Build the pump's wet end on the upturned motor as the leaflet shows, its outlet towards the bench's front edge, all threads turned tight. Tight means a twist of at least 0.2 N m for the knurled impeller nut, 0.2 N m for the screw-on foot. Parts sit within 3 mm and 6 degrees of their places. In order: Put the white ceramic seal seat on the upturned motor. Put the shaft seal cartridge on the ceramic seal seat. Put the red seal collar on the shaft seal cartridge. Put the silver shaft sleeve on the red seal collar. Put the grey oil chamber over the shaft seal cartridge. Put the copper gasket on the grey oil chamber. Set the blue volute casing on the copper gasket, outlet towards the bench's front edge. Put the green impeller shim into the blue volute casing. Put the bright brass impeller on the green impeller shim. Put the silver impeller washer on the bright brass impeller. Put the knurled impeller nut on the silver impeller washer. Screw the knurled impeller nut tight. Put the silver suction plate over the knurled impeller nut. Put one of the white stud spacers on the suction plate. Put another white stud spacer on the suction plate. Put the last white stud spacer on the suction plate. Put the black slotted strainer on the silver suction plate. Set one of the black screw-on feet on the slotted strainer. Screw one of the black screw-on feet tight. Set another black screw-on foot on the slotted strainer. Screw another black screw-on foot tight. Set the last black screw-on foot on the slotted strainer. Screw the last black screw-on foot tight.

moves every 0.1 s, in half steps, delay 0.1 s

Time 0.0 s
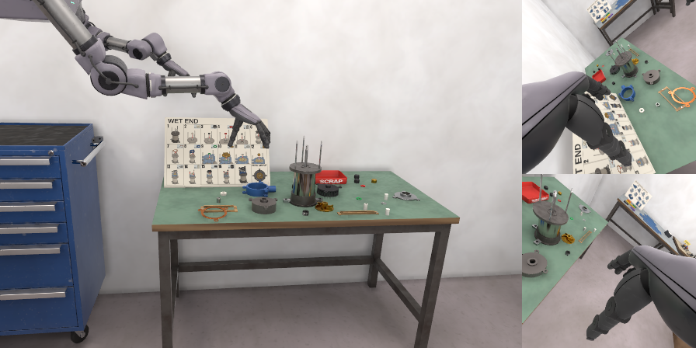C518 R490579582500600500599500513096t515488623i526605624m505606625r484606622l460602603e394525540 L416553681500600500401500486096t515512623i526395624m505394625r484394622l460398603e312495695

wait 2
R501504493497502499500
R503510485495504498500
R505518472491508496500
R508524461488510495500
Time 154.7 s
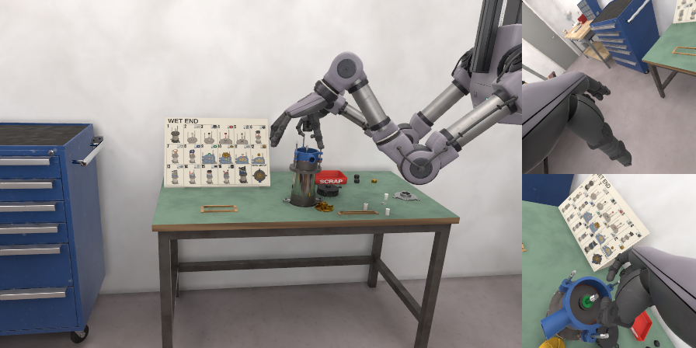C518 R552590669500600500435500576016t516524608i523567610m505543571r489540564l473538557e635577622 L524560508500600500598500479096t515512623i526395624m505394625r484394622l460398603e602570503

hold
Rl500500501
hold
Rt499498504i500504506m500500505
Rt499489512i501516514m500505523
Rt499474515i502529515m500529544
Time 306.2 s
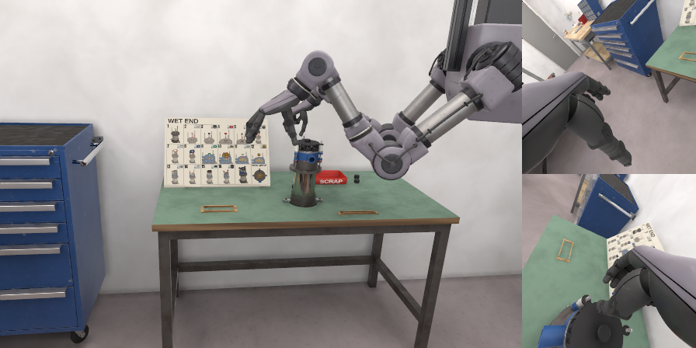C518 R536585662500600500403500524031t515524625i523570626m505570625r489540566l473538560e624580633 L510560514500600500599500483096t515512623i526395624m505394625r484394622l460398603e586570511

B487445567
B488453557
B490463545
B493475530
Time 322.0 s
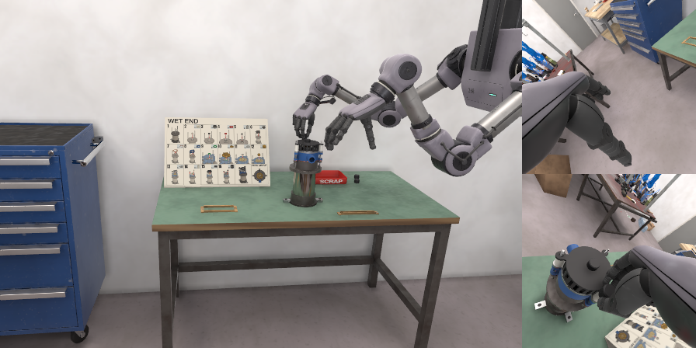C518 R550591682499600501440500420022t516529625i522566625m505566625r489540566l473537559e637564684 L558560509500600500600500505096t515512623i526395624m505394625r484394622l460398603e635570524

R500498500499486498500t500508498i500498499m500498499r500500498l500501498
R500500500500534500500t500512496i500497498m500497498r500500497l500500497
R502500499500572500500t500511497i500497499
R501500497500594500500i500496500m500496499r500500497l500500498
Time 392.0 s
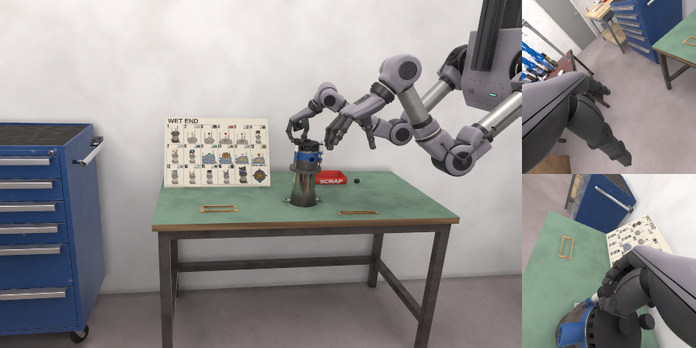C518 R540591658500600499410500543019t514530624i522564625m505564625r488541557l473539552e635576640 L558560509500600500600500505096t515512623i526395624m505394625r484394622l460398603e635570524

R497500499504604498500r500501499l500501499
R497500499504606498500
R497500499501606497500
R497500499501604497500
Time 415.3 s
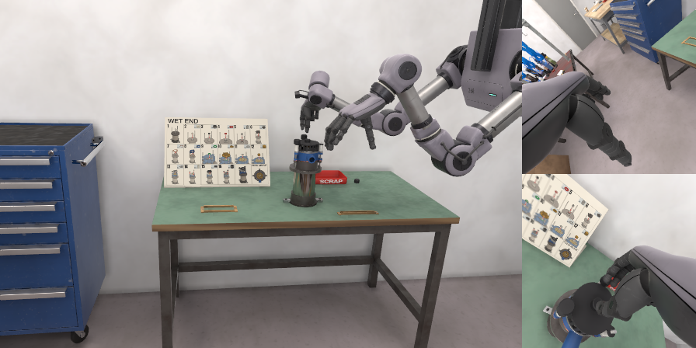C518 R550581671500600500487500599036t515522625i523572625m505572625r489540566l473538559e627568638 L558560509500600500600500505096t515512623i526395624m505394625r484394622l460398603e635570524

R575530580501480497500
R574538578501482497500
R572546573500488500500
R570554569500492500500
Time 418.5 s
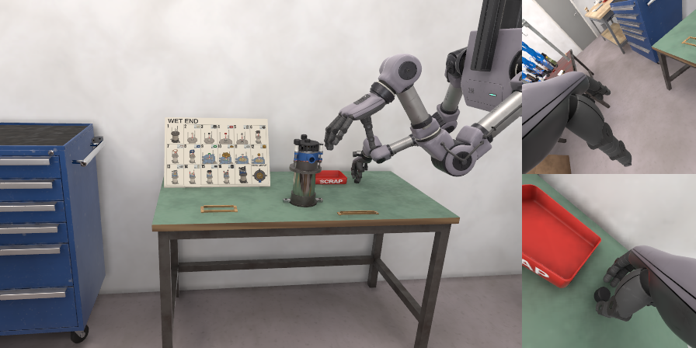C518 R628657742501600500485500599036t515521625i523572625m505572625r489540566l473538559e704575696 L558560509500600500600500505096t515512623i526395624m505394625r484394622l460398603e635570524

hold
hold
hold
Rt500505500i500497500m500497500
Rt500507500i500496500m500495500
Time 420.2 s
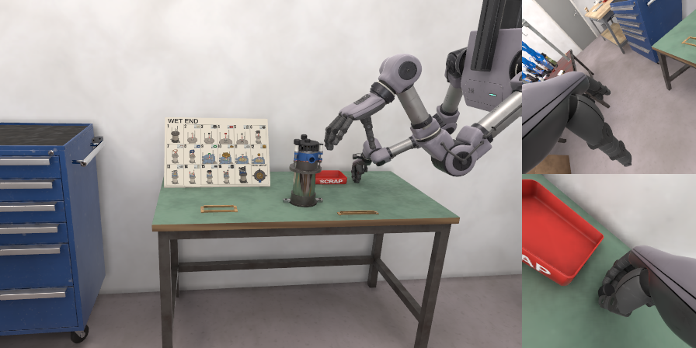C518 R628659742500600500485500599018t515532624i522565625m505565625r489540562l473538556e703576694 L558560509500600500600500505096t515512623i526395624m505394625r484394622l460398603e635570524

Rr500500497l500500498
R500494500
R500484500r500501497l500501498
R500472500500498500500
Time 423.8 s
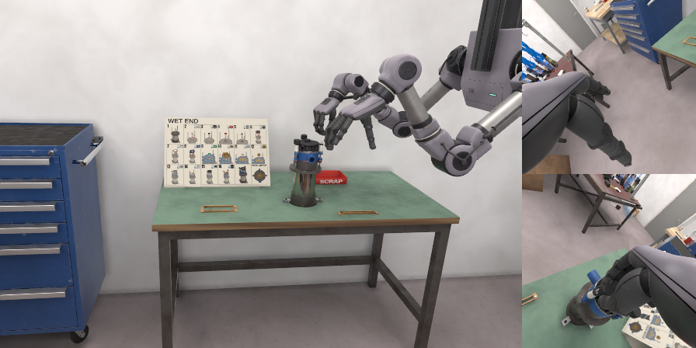C518 R568583664500600500421500439018t515532624i522564625m505565625r488543555l472540551e656576685 L558560509500600500600500505096t515512623i526395624m505394625r484394622l460398603e635570525

R487500489500470500500
R495502496498480501500
R499500498t503523491i499488496m500488495
Rt502518494i499491497m500490496
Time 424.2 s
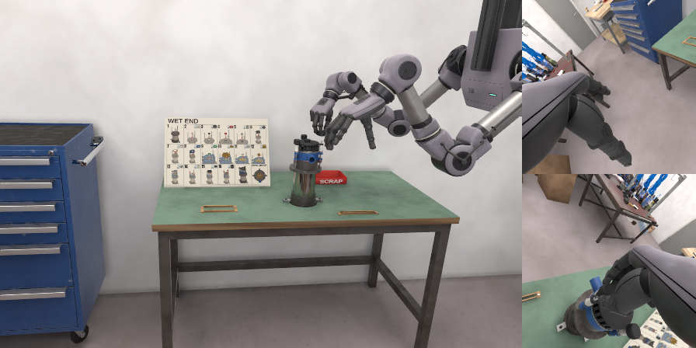C518 R565583662500600500434500425017t515532624i522565625m505565625r488543555l472540551e650575682 L558560509500600500600500505096t515512623i526395624m505394625r484394622l460398603e635570524

R500500500
hold
hold
R503510501
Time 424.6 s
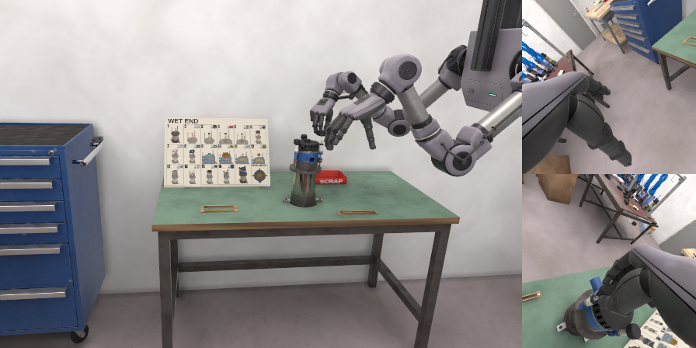C518 R565583662500600500434499425018t515532624i522565625m505565625r488543555l472540551e650575682 L558560509500600500600500505096t515512623i526395624m505394625r484394622l460398603e635570524

R504520503
R505524504
R502522504
R500520500
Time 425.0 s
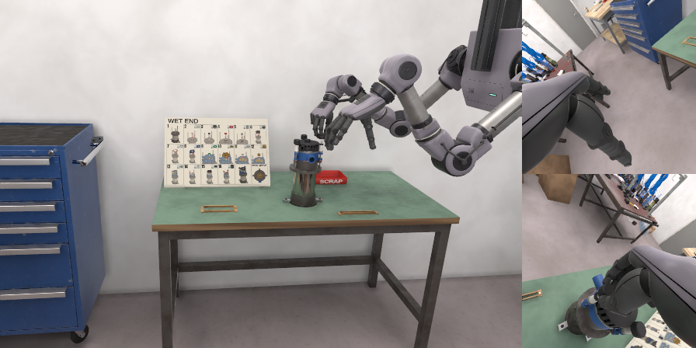C518 R566587662500600500433499425018t515532624i522565625m505565625r488543555l472540551e652575683 L558560509500600500600500505096t515512623i526395624m505394625r484394622l460398603e635570524

R499518498
R499514498
R500512500
R501508502
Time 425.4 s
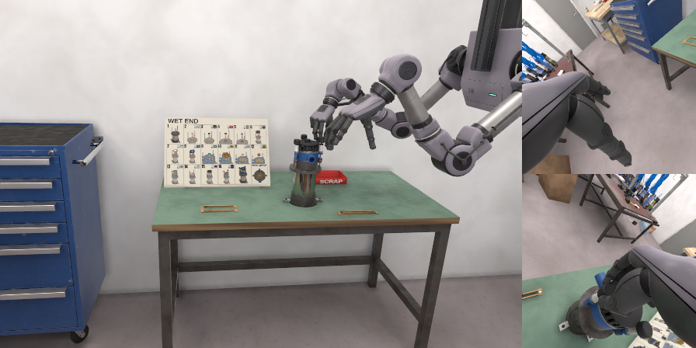C518 R566590662500600499433499425018t515532624i522565625m505565625r488543555l472540551e653577682 L558560509500600500600500505096t515512623i526395624m505394625r484394622l460398603e635570524

hold
R501502502
R501502502502500499500t502522493i499489497m500489496
Rt502520493i499490497
Rt502523492i499488497
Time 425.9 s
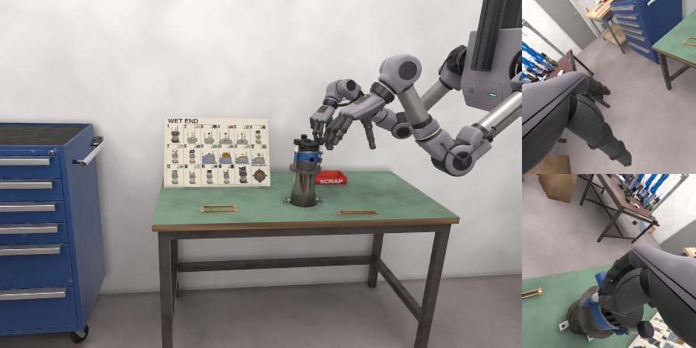C518 R566591662500600500434500425018t515532624i522565625m505565625r488543555l472540551e653577681 L558560509500600500600500505096t515512623i526395624m505394625r484394622l460398603e635570524

R500502500500504500500t502527489i499486495m500486494
R500502500500524500500
R500502500500548500500
R499502498500574500500i499487496
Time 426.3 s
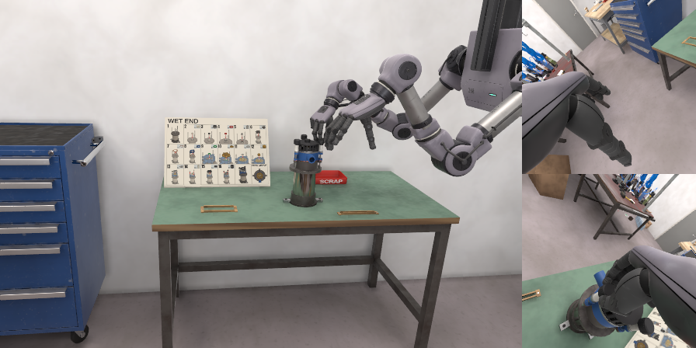C518 R566591662500600500422500437017t515532624i522564625m505565625r488543555l472540551e655579679 L558560509500600500600500505096t515512623i526395624m505394625r484394622l460398603e635570524

R498502496500592500500t503525490
R496500497502602499500t503523491i499489496m500488495
R496500497502606499500t503522492i499490497m500489496
R497500499502606499500t502521493m500490496
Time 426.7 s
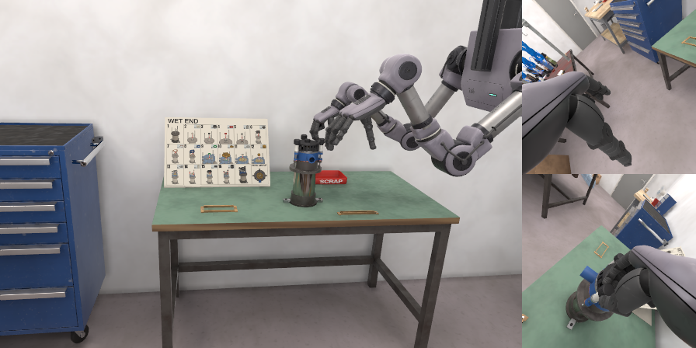C518 R566591662500600500400500491018t515531624i522564624m505564625r488543555l472540551e657586665 L558560509500600500600500505096t515512623i526395624m505394625r484394622l460398603e635570524

R497500499503606501500i499491498
R497500499503606501500t502521493
R497500499502606499500t502521493m500491497
R498500501502608499500t503520494i499492498
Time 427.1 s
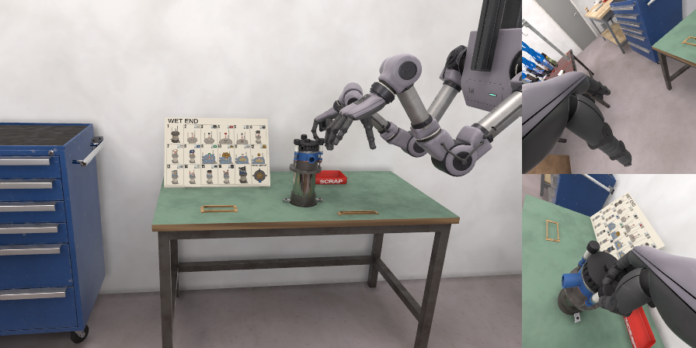C518 R565591661500600500420500560018t514531624i522564625m505564625r488543555l472540551e653587640 L558560509500600500600500505096t515512623i526395624m505394625r484394622l460398603e635570524

R498500501502604499500t503519494
R498500501502588499500t503518494m500492497
R498500501502564499500t502517495i500493498
R500500500502538499500t502516495m500493497
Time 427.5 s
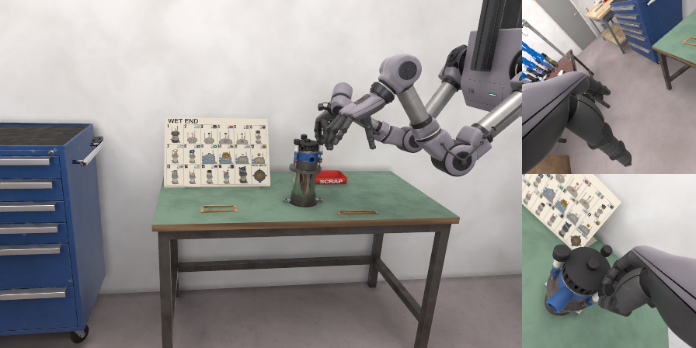C518 R565591662500600500475500597018t515531625i522564625m505564625r488543555l472540551e644581630 L558560509500600500600500505096t515512623i526395624m505394625r484394622l460398603e635570524

Rt502515496
Rt501510497i500496498m500495498
hold
Rt501508498i500497499m500496499
R501500502500498500500t500503499i500499500m500499499
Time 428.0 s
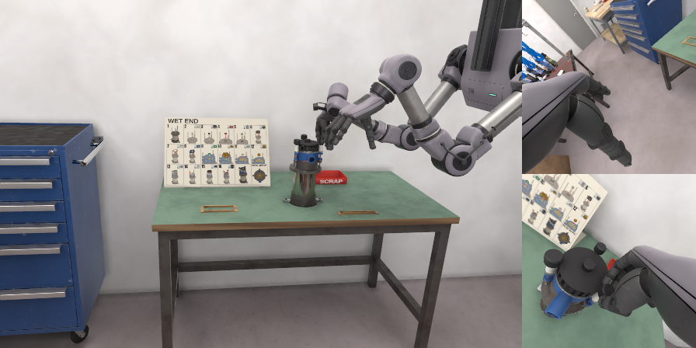C518 R565591662500600500485500599019t515531624i522565625m505565625r488543555l472540551e641579629 L558560509500600500600500505096t515512623i526395624m505394625r484394622l460398603e635570524

R501500502500492500500t500499500i500500501m500500499
R500500500500474500500m500501500
R500500500500452500500i500501500
R502500499500426500500t500499500m500501501
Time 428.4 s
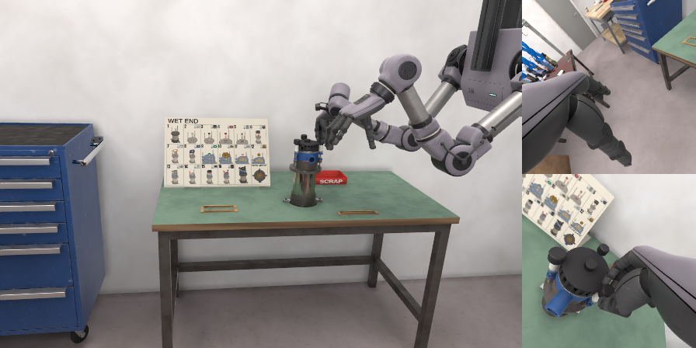C518 R565591662500600500473500596022t515529625i522566626m505566625r488543555l472540551e642580629 L558560509500600500600500505096t515512623i526395624m505394625r484394622l460398603e635570524

R503500501500408500500t500497500i500503500m500503500
R503500501500398500500t499496500m500504500
R501500502498396501500t500497500i500502500r500500501
R500500500498396501500m500501500r500498505l500499504
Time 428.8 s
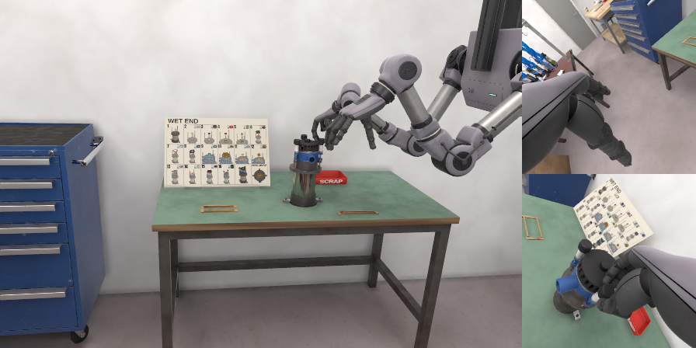C518 R565591662501600501421500561028t515526625i522568625m505569625r488543555l472540551e651585635 L558560509500600500600500505096t515512623i526395624m505394625r484394622l460398603e635570524

R503498501498394501500m500498500r500498507
R503498501498394501500m500498500r500498508l500499504
R501498502498396501500l500499504
R501500502497394499500r500500504l500499504
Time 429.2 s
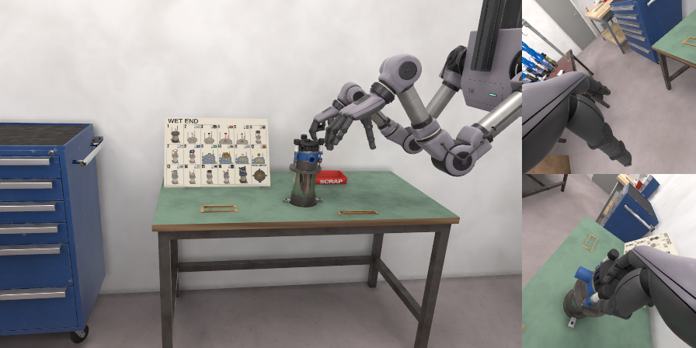C518 R565591662500600501400500492028t515525625i522569625m505568625r489540563l473539555e656587656 L558560509500600500600500505096t515512623i526395624m505394625r484394622l460398603e635570524

R501500502497396499500t500503500i500499500m500498500r500500502l500499504
R501498502497398499500t500506500i500495500m500495500
R501498502496398500500m500495500
R499498503496412500500t500501500i500498500m500499500
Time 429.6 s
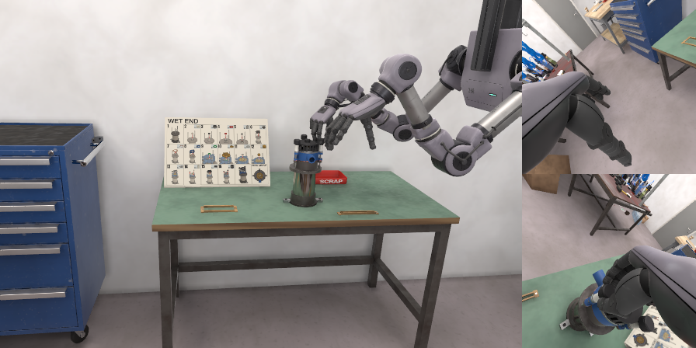C518 R566591662500600502432501427023t515528625i522566625m505565625r489540566l473538559e654579678 L558560509500600500600500505096t515512623i526395624m505394625r484394622l460398603e635570524

R499498503497438499500t500505498m500499499
R500498500499486498500t500509497i500498499m500497498r500500497l500500498
R499500498499534498500t500510497i500497499
R501500497500572500500t500507498i500498499r500500497l500500497
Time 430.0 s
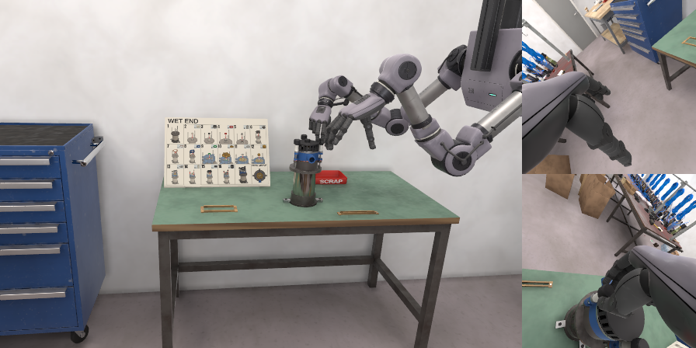C518 R566591662500600500456500410020t516530624i522565625m505565625r489540564l473538558e647574681 L558560509500600500600500505096t515512623i526395624m505394625r484394622l460398603e635570524

R501500497500594500500r500500497
R498500496501606502500t501507498i500498499l500500498
R498498496501606502500t501509498m500496499r500500497l500500498
R499498498501606502500t501510497i500497499m500495498r500501497l500500498
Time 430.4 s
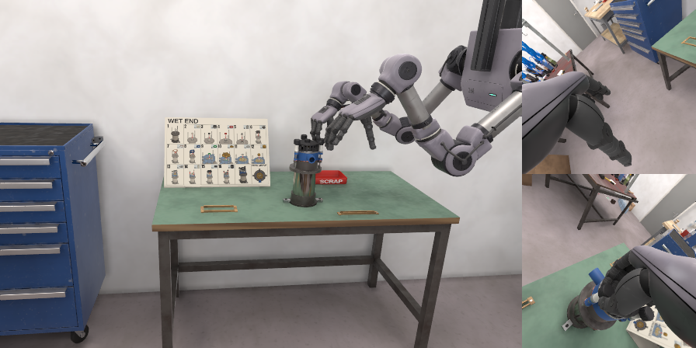C518 R566591662500600500410500456020t515530624i522565625m505565625r489540561l473538556e656581676 L558560509500600500600500505096t515512623i526395624m505394625r484394622l460398603e635570524

R497500499500608500500l500501498
R497500499502608499500t502510497i500496499r500501497l500501498
R497498499502608499500r500501498l500501498
R497498499502606499500r500501498l500501498
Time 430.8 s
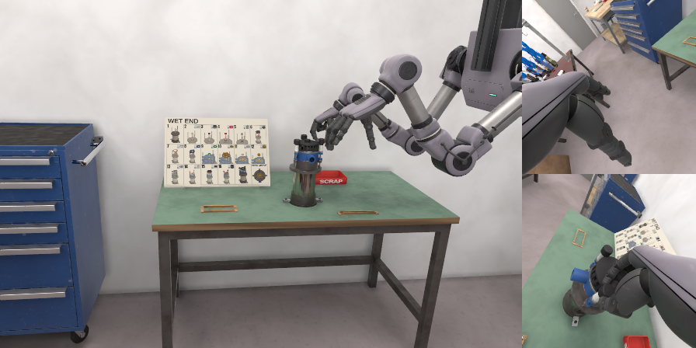C518 R565591662500600499404500529019t515530624i522565624m505565625r488541557l473539553e656588651 L558560509500600500600500505096t515512623i526395624m505394625r484394622l460398603e635570524

R497498499504604498500
R497498499504590498500
R497498499504568498500
R500498500502538499500
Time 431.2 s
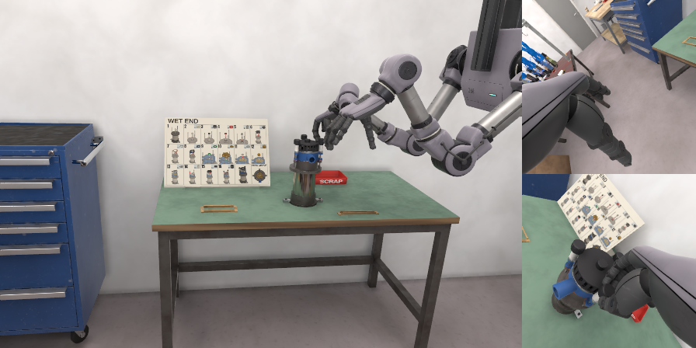C518 R565591661500600500447500585019t515530624i522565624m505565625r488542556l472540552e648583631 L558560509500600500600500505096t515512623i526395624m505394625r484394622l460398603e635570524

R500498500502514499500
Rt502506499i500498500m500496499r500501500l500501499
hold
Rt501506499
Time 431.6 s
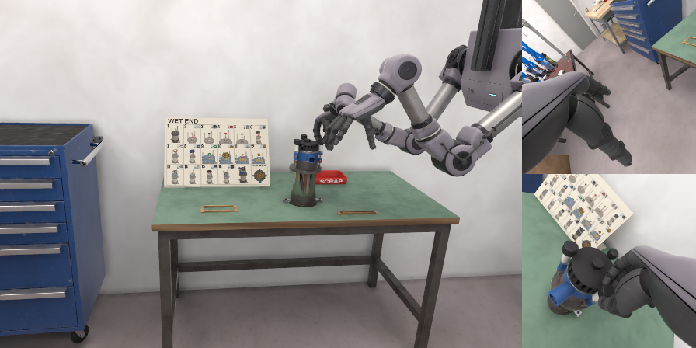C518 R565591662500600501452500588020t515530624i522565625m505565625r488543556l472540551e647583631 L558560509500600500600500505096t515512623i526395624m505394625r484394622l460398603e635570524

hold
Rt500503499i500499499m500498499
R500498500500498500500t500500499i500500499m500500499
R500498500500484500500t500499500i500501500m500501500
R500498500500464500500
R500500500500438500500t500499500i500501500m500501500
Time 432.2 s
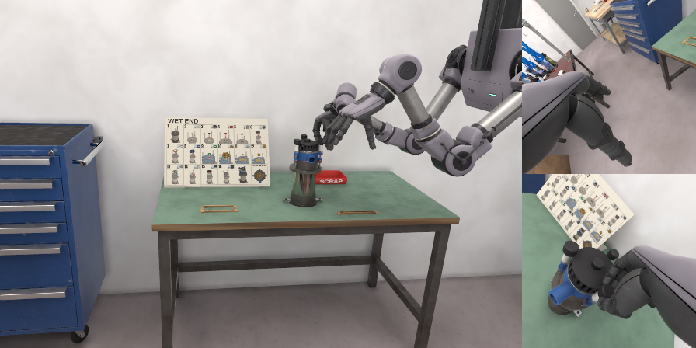C518 R565591661500600501449500586022t515529624i522566624m505566625r488543556l472541551e648583631 L558560509500600500600500505096t515512623i526395624m505394625r484394622l460398603e635570524

R501502502500414500500t500499500i500502500m500501500
R503500501498400501500i500501500m500502500
R503500501498396501500t500499500m500501500
R501500502500394500500
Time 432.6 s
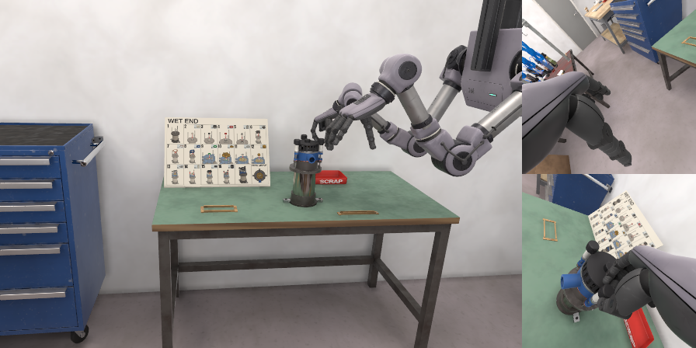C518 R565591661500600501412500547025t515528624i522568625m505567625r488543556l472541551e654587641 L558560509500600500600500505096t515512623i526395624m505394625r484394622l460398603e635570524

R501500502500394500500t500498500r500498504l500498504
R501498502497394499500
R503498501497394499500
R502498504497394499500t500503500i500498500m500497500r500499507l500499506
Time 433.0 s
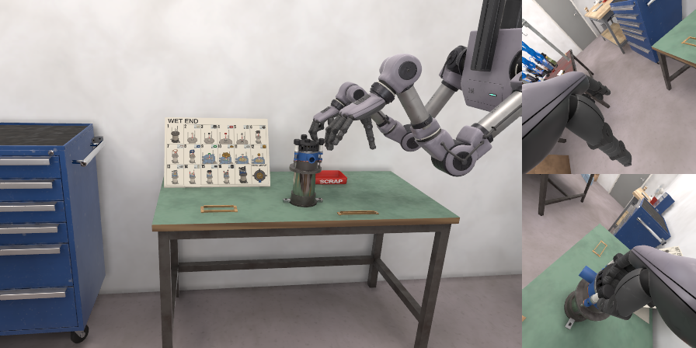C518 R565591662500600502403501474027t515526624i522568625m505568625r488541559l473539554e657585666 L558560509500600500600500505096t515512623i526395624m505394625r484394622l460398603e635570524

R501500502497394499500t500504500i500497500m500496500
R499500503496406500500m500496500l500499504
R498498501496424500500t500503500i500497500m500497500
R500498500497460499500i500501500m500499499
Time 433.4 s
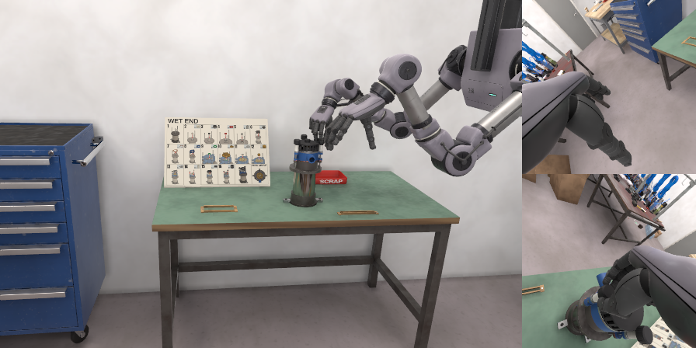C518 R566591662499600501445501417022t516528624i522565625m505565625r489540566l473538559e650576681 L558560509500600500600500505096t515512623i526395624m505394625r484394622l460398603e635570524

R500500500499510498500t500507498i500499500m500498499r500500498l500500498
R502502499499556498500t500511497i500497499m500497498r500500497
R502502499500586500500l500500497
R501500497500600500500t501510497i500495499m500494498r500500497
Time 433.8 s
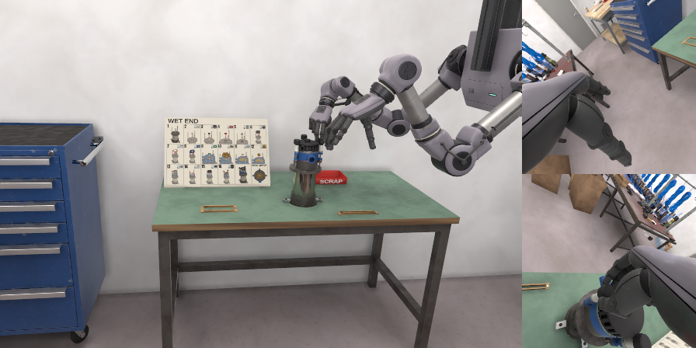C518 R566591662500600500446500416020t515530624i522565625m505565625r489540564l473538558e650575681 L558560509500600500600500505096t515512623i526395624m505394625r484394622l460398603e635570524

R498500496500604500500r500500497l500500498
R498500496500608500500l500500498
R499500498501610502500r500500497l500500498
R499500498503610501500t502511497i500497499m500495499l500500498
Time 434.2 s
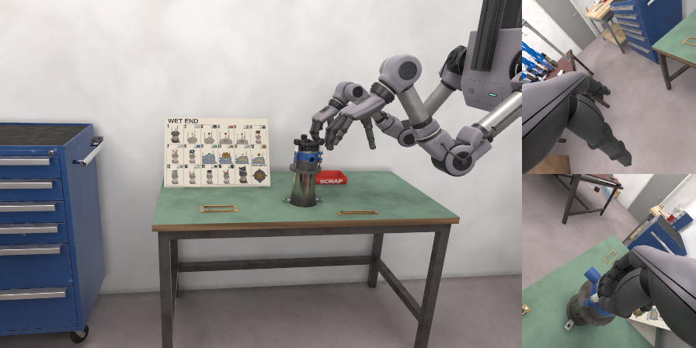C518 R565591662500600500404500472020t515529624i522564625m505564625r489540561l473538555e657584668 L558560509500600500600500505096t515512623i526395624m505394625r484394622l460398603e635570524

R499500498502608499500
R499500498502608499500r500501498l500501498
R497500499502606499500
R499500498504596498500
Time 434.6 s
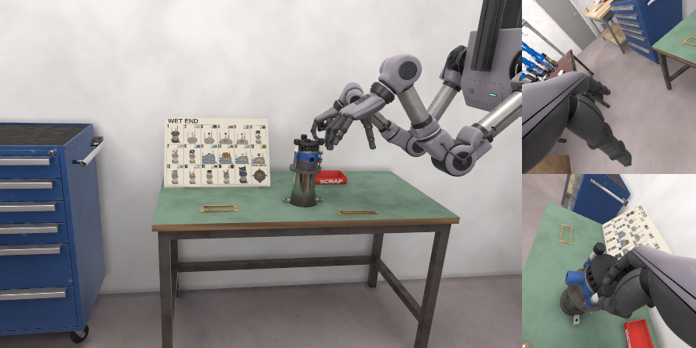C518 R565591662499600499412500547019t515530624i522564625m505564625r488541558l473538553e654587642 L558560509500600500600500505096t515512623i526395624m505394625r484394622l460398603e635570524

R499500498504578498500i500496499r500501499l500501499
R499500498502552499500
hold
hold
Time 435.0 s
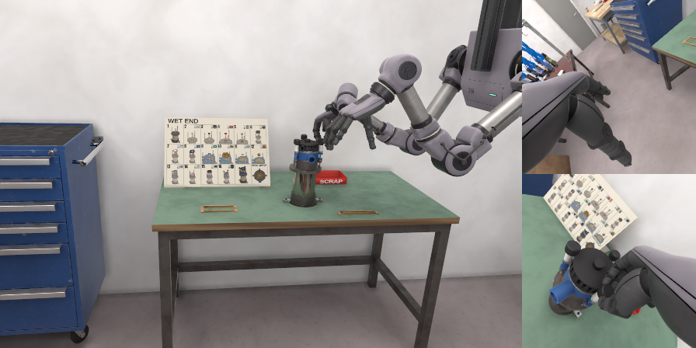C518 R565591662500600500450500586019t515530624i522564625m505564625r488542557l472539552e648583631 L558560509500600500600500505096t515512623i526395624m505394625r484394622l460398603e635570524

R499500498499502498500r500501499l500501499
hold
R500500500500500500500
Rt501505499i500498500m500497499
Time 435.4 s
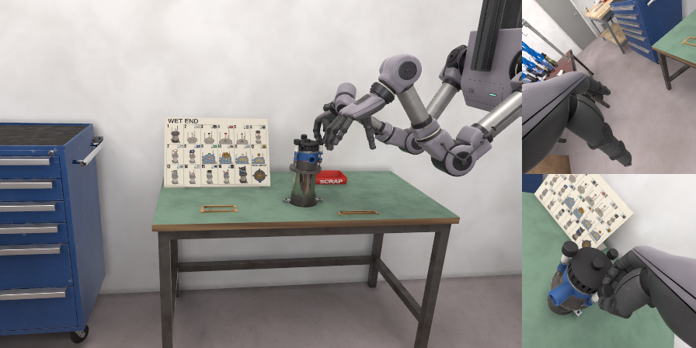C518 R565591662500600500453500588019t515530624i522564625m505564625r488543556l472540551e647583631 L558560509500600500600500505096t515512623i526395624m505394625r484394622l460398603e635570524

R499500498500498500500t500501500i500501500m500500501r500499501l500499501
R499500498500484500500t500499500m500501500
R500500500500464500500
R502502499500438500500t500499500i500501500m500501499
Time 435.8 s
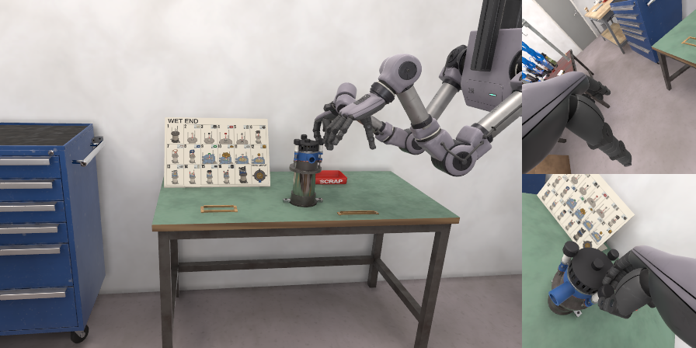C518 R565591662500600500449500586022t515529624i522566625m505565626r488542556l472539551e648583631 L558560509500600500600500505096t515512623i526395624m505394625r484394622l460398603e635570524

R503502501500414500500t500499500i500501500m500501500
R503500501500400500500t500498500i500502500m500502500
R501498502500396500500t500499500i500501500m500501500
R500498500498394501500i500499500
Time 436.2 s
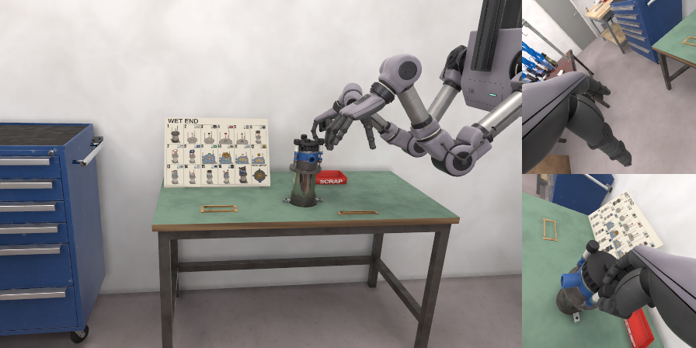C518 R565591661500600501412500547024t515528624i522567625m505567626r488542557l472539552e654587641 L558560509500600500600500505096t515512623i526395624m505394625r484394622l460398603e635570524

R501498502497394499500t500499500i500500501m500501500r500499504l500499503
R502498504497396499500i500501500r500499505l500499504
R502500504497394499500i500501500
R501500502497394499500t500503501i500496500m500496500r500499506l500499506
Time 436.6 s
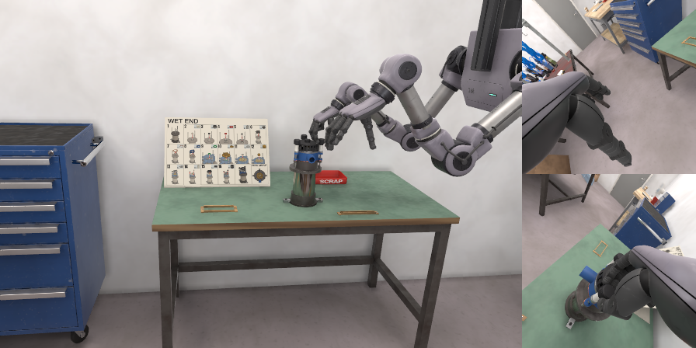C518 R565591662500600502403501474026t515527624i522567626m505568625r488541560l473538554e657585666 L558560509500600500600500505096t515512623i526395624m505394625r484394622l460398603e635570524

R501498502497394499500t500504500m500495500r500499505
R499498503496404500500t500504500
R499498503496422500500t500504499i500498499m500498499
Rt500508498i500496498m500497498r500500498l500500498
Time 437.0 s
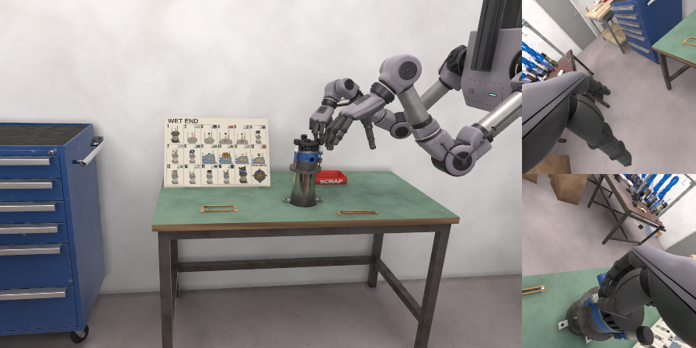C518 R566591662500600501446501416021t515528625i522565626m505565626r489540566l473537560e650576681 L558560509500600500600500505096t515512623i526395624m505394625r484394622l460398603e635570524

R500498500500512500500t500512497i500494498m500495498r500500497
R500500500500556500500t500511497m500496498l500500497
R499500498500586500500t500509498i500496499m500496499r500500497l500500497
R499500498500600500500t501509498i500495499r500500497
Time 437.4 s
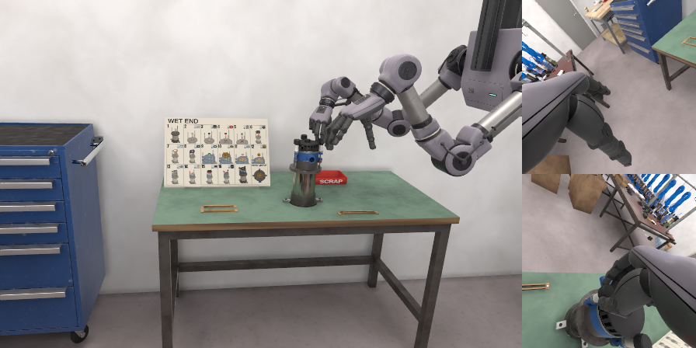C518 R566591662500600500445500416019t515530624i522564625m505564625r489540563l473537558e650575681 L558560509500600500600500505096t515512623i526395624m505394625r484394622l460398603e635570524

R499500498500606500500t502510497m500495498l500500498
R497500499500606500500r500500497l500500498
R497500499500608500500l500500498
R499500498502608499500t501511497r500501497l500501498
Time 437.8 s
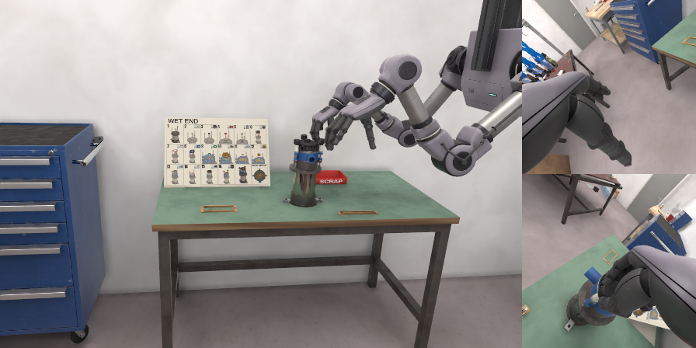C518 R565591662500600499404500473019t515530624i522564625m505564625r489540560l473537555e657584668 L558560509500600500600500505096t515512623i526395624m505394625r484394622l460398603e635570524

R499500498502608499500
R499500498504604498500
R497500499504606498500r500501499l500501498
R499500498504594498500
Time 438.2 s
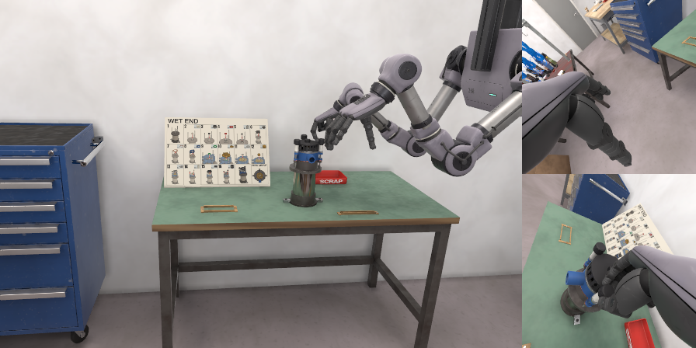C518 R565591662499600499412500547019t515530624i522564625m505564625r488541557l473538553e654587642 L558560509500600500600500505096t515512623i526395624m505394625r484394622l460398603e635570524

R500500500504578498500
R500500500502552499500r500501499l500501499
R500498500501524497500
hold
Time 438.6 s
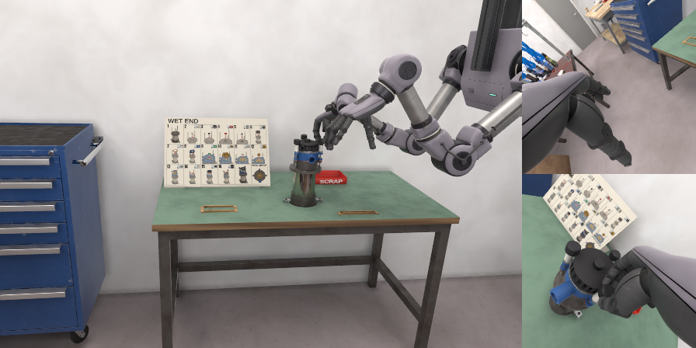C518 R565591662499600500450499587019t515530624i522564625m505564625r488542556l472539551e648583631 L558560509500600500600500505096t515512623i526395624m505394625r484394622l460398603e635570524

hold
R500500500500498500500t501508498i500496499m500496499
R500500500500494500500t500503500i500499500m500499500
R502498499500474500500t500499500i500501500m500501500
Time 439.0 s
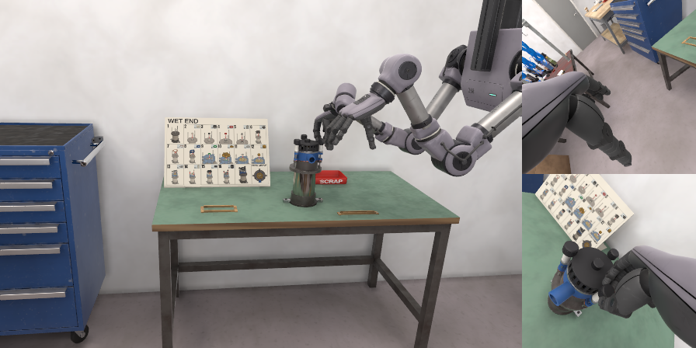C518 R565591662500600500452500588019t515530624i522564625m505564625r488543556l472540551e647583631 L558560509500600500600500505096t515512623i526395624m505394625r484394622l460398603e635570524

R502500499500452500500
R503500501500426500500t500499500i500501500m500501500
R501500502500406500500t500499500i500501500m500501500
R501500502500396500500t500498500i500502500m500502500
